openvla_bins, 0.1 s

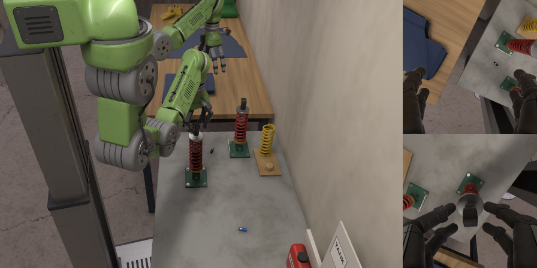R -20 -33 1255, -1 78 63, -83 35 -44, 41, tips 18 -28 147, 18 28 147, -18 28 147, -18 -28 147. L 41 -305 1462, -1 78 63, 47 55 -68, 126, tips 18 74 147, 18 -74 147, -18 -74 147, -18 74 147. Base. Camera 1038, 1 -78 -63

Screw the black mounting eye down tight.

128 128 129 128 99 105 82 128 128 128 128 128 128 128 128 128 128 128 128 128 128 128 128 128 128 255 128 128 128 128 128 128 128 128 128 128 128 128 128 128 128
